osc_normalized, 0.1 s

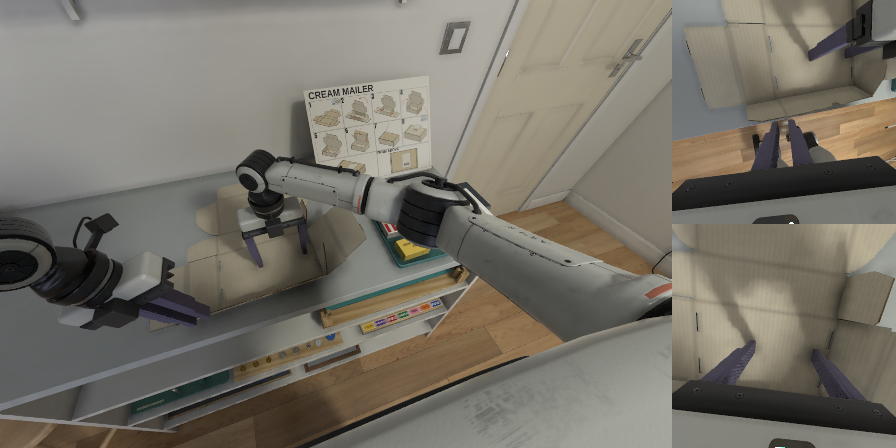R 536 -5 15, -1 0 -100, 5 -100 0, 104. L 394 165 91, 3 -33 -94, 5 -94 33, 18. Base. Head -18 48. Camera 144 -24 542, 64 -21 -74, -31 -95 0

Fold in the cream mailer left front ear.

[0.000, 0.001, -0.031, 0.000, 0.000, 0.000, -0.62, -0.005, 0.012, -0.104, 0.000, 0.000, 0.000, 0.96, 0.000, 0.000, 0.000, 0.000, 0.000]
